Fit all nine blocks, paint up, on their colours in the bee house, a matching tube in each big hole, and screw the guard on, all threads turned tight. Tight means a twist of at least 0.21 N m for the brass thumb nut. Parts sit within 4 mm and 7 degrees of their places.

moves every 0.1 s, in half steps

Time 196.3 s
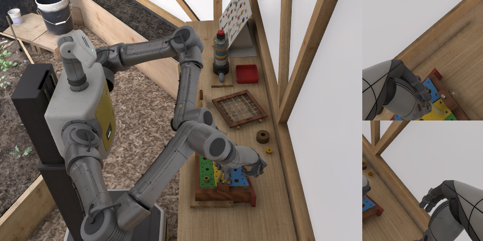C543 R526733428500600500595500531065t512510634i525592635m507592635r489543571e432722382 L516778474486599502402486511002t517460634i526443635m507442636r489453560e489702564

Lt500490497
Lt500490497
Lt500490497
L497498505t500490497
Lt500490497
L499498504t500490497
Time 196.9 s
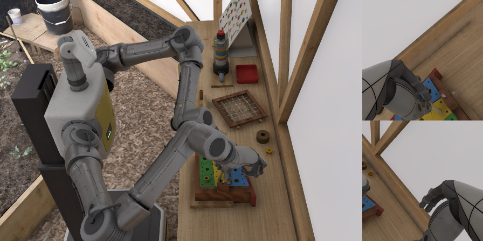C543 R526733428500600500595500531065t512510634i525592635m507592635r489543571e432722382 L516778474486599501402486511002t517460634i526443635m507442636r489453560e489702564

Lt500490497
Lt500490497
L499498502501500496500t500490496
L500498506499500490500t500490496
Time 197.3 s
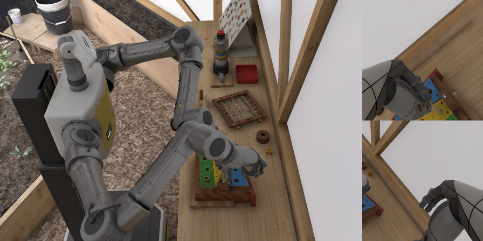C543 R526733428500600500595500531065t512510634i525592635m507592635r489543571e432722382 L516778475488599502401488511002t517460634i526443635m507442636r489453560e489702564

L498498507499500490500t500490497
Lt500490497
Lt500490497
Lt500489497
Lt500489497
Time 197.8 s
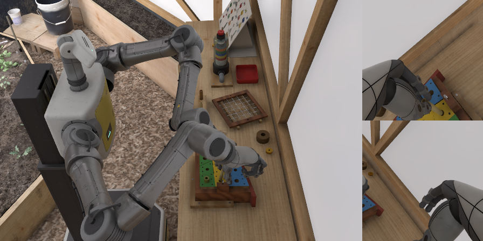C543 R526733428500600500595500531065t512510634i525592635m507592635r489543571e432722382 L516778475491600501401491511002t517461634i526443635m507442635r489453560e489701565

L497502503t500490497
L497506503499500498500t500490497m499507497
L496508501t500490497
L498506501t500490497
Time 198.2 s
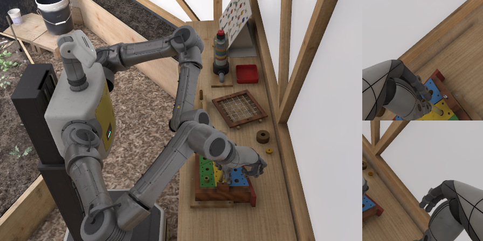C543 R526733428500600500595500531065t512510634i525592635m507592635r489543571e432722382 L516779475492600501401492511002t517460634i526443635m506442636r489453560e489702565

L499506502t500490496
L499506502t500490496
L497506503t499490496
Lt499490497
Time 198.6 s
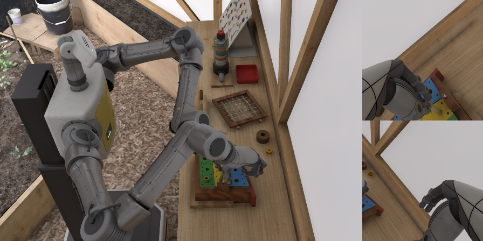C543 R526733428500600500595500531065t512510634i525592635m507592635r489543571e432722382 L516781475492600501401492511002t517461634i526443635m506442635r489453560e489703564

Lt499490497
Lt499490497
Lt499489497
L494500502498502494500t499492498i499503499m500505497
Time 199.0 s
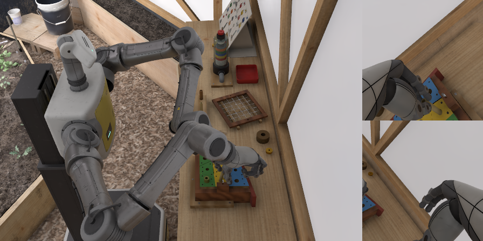C543 R526733428500600500595500531065t512510634i525592635m507592635r489543571e432722382 L516781475492600501401492511002t517461634i526443635m506442635r489453560e489703565

L488504503498502486500t499493498i499502499m500504497
L483512505499500482500t499494498m500504498
L483520505499500482500t499495498i499502499m500503498r500501501
L488530503498500486500t498495499r500501502
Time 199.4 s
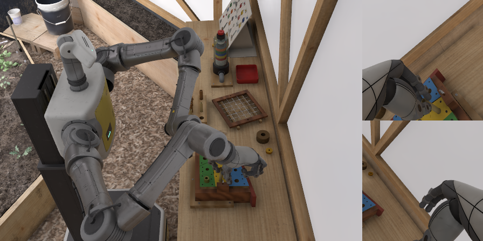C543 R526733428500600500595500531065t512510634i525592635m507592635r489543571e432722382 L514784475503600501401503512002t517461634i526443635m506442635r489453561e489704564

L494538502t498496499m500503499e504524486
L498542501t498496499i500502500r500501502e504526486
L501538502t498496499
L499528502t498496499r500501502
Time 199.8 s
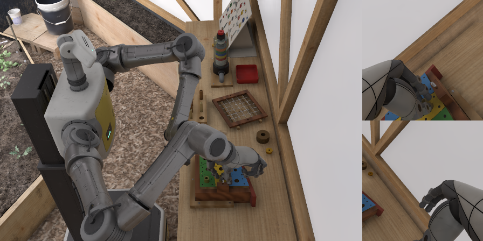C543 R526733428500600500595500531065t512510634i525592635m507592635r489543571e432722382 L514792475506600500401506512003t517461634i526443636m507441636r489455563e490708562

Lt498496499
Lt498496499i499501499
Lt498496499
Lt498496498
